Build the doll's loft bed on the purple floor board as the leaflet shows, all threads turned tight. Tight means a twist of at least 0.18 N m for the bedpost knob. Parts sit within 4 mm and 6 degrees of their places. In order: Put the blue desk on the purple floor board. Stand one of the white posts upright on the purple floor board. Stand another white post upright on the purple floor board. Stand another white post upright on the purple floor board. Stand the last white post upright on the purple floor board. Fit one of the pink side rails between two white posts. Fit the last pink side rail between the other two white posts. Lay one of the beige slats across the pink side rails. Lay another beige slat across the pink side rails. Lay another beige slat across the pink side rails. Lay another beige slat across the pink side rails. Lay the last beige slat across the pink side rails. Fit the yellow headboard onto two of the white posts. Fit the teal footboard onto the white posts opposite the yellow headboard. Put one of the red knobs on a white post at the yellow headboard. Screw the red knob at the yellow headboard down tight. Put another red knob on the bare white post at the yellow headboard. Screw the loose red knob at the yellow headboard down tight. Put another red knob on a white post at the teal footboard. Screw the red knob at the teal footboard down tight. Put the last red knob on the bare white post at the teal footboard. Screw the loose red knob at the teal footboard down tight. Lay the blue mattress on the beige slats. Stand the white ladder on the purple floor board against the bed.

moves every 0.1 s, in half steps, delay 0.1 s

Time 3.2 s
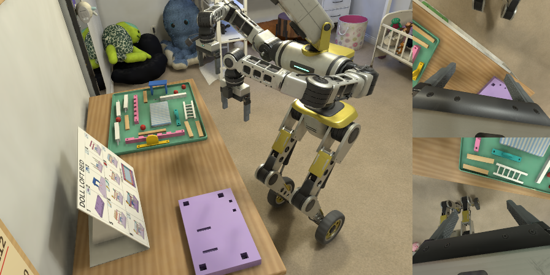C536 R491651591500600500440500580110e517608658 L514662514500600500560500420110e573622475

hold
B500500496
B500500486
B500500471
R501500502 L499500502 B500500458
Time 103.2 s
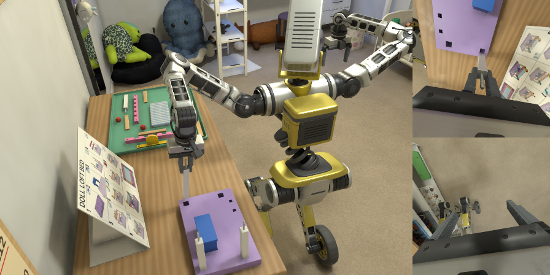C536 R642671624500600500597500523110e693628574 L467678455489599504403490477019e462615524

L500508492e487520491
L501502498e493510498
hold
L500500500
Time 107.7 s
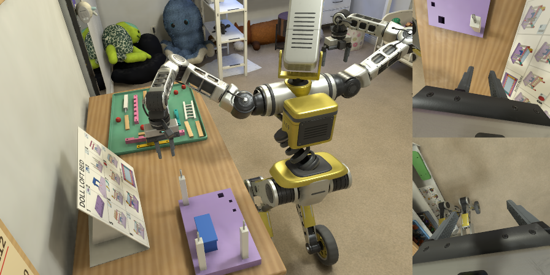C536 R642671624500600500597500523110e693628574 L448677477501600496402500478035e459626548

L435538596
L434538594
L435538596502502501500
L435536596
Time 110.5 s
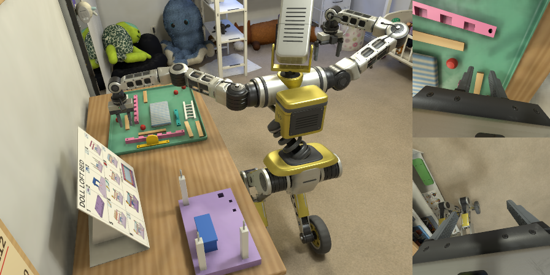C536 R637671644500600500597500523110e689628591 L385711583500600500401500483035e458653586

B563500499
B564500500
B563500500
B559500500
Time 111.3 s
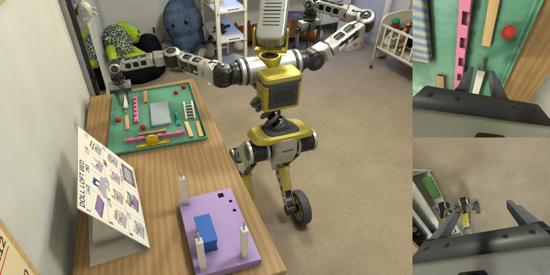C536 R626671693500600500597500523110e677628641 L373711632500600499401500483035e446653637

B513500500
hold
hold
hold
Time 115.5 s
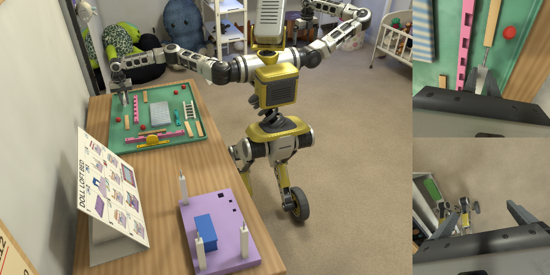C536 R625671697500600500597500523110e675628647 L376709629501600495401500483019e446652645

L557468387478500496500
L558470385476500497500
L556470386476500495500
L556468386476500495500
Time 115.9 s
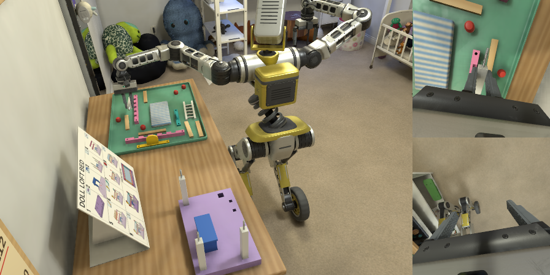C536 R625671697500600500597500523110e675628647 L389702604503598479401500483019e450650650

L555468384476500495500
L556468386476500495500
L556466386476500497500
L557466383476498497500
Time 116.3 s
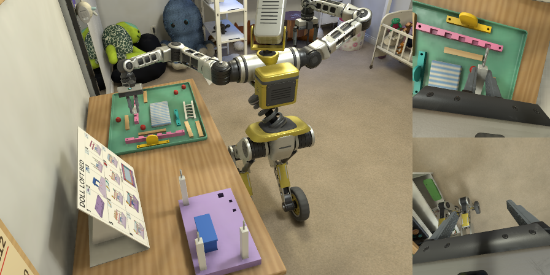C536 R625671697500600500597500523110e675628647 L401694579507592462401500483019e450651650

L556466386476498495500
L554466386476500495500
L556466386476500497500
L557466387478500496500
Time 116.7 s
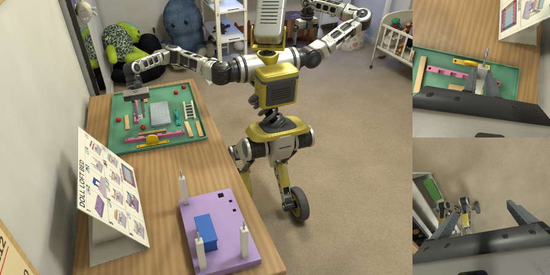C536 R625671697500600500597500523110e675628647 L413687554510584446402500483019e446652645

L555466388478500496500
L555472388476500497500
L554496392476500497500
L548524402479500498500
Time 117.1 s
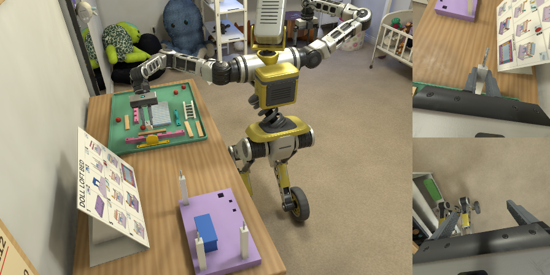C536 R625671697500600500597500523110e675628647 L426681529512573433402500483019e439653636

L532550432485500498500
L516566468
L503558495498500501500
L500542506498500501500
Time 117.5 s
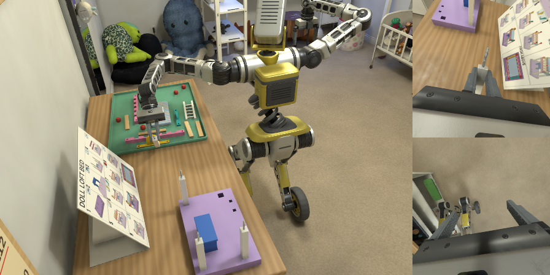C536 R625671697500600500597500523110e675628647 L432692517513567427402500482019e435655628

L498526509
L497514505
L497508503
hold
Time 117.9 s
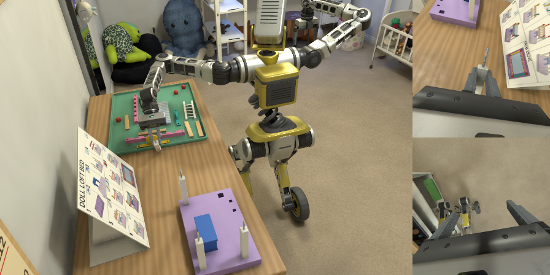C536 R625671697500600500597500523110e675628647 L432697518513566426402500482019e436656630

hold
hold
L498502509500500500509
L498504515502500501500
L498498515509500502500
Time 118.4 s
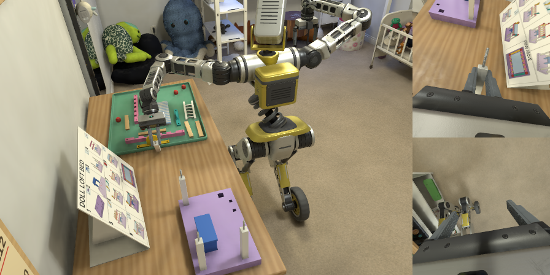C536 R625671697500600500597500523110e675628647 L432697519513567426402500482019e436657630

L498492515515500502500
L495486520524500503509
L495482524531500506500
L494478531537500506500
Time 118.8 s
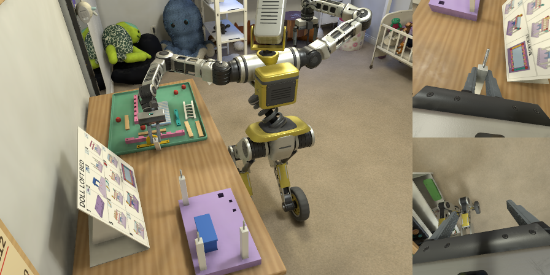C536 R625671697500600500597500523110e675628647 L431696522512572432402500482020e436653630

L494478537540500507500
L493480540542500508500
L493482540544500508500
L492486542544500508500
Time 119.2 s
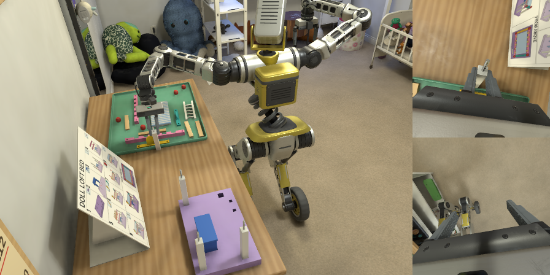C536 R625671697500600500597500523110e675628647 L430691530507591459402500482020e436644624

L493488542542498507500
L494492537537500506500
L494494531531500506500
L496496522522500504500
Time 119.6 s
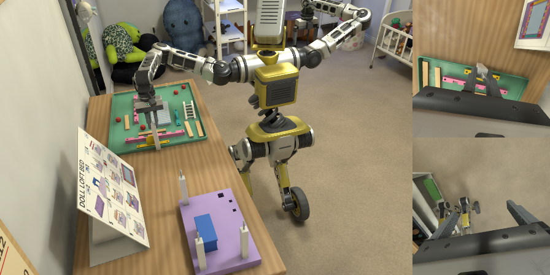C536 R625671697500600500597500523110e675628647 L428688538503599485402500482020e435638617

L498498513513500502500
L498500507507500502500
hold
hold
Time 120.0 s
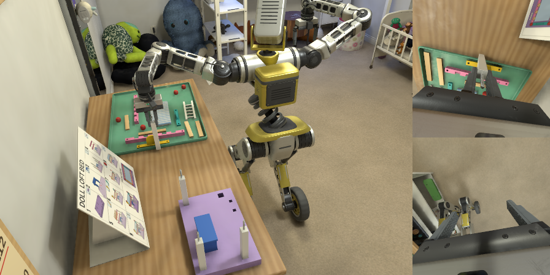C536 R625671697500600500597500523110e675628647 L427688542500600500402500482020e435636614

hold
L500480500500500500490
L504462501500496500500
L519456501500484500500
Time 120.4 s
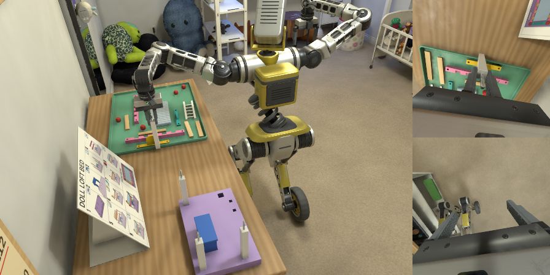C536 R625671697500600500597500523110e675628647 L427685542500600500402500482019e435636614

L533462499502470501500
L551476497505454503500
L564490498505442503500e502492491
L566498499504438501500e504484493
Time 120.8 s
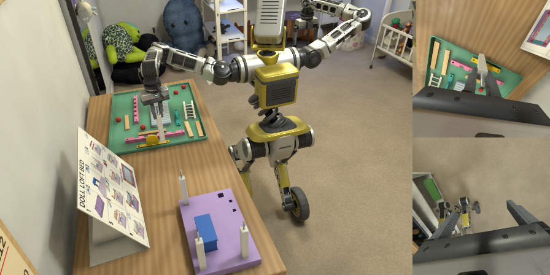C536 R625671697500600500597500523110e675628647 L436678542498600502410499456019e435636613

L566498499506438500500e500490487
L568496499506438500500e503484482
L568498499506438500500e502486479
L568498499506438498500e503482476
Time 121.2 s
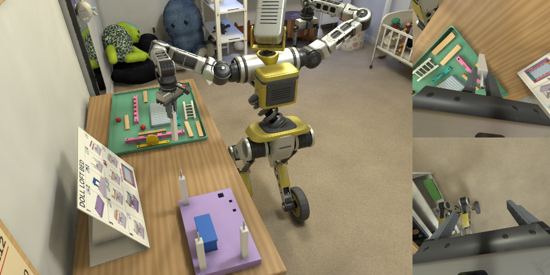C536 R625671697500600500597500523110e675628647 L451678542495600505441501419019e436632610

L568498499508438498500e504484470
L566496499508438498500e507482467
L566496499508440498500e503492460
L560498499508446498500
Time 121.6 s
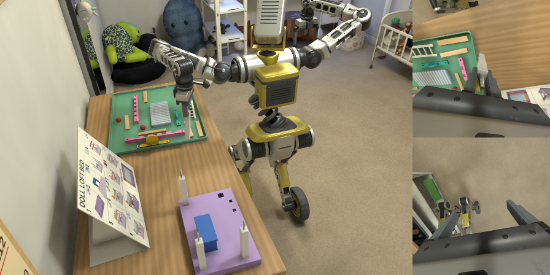C536 R625671697500600500597500523110e675628647 L466677542493599507485506401019e437628603

L551498497506454498500
L541498498505464496500
L529498500503474497500e506490479
L515500500502486499500e507486494
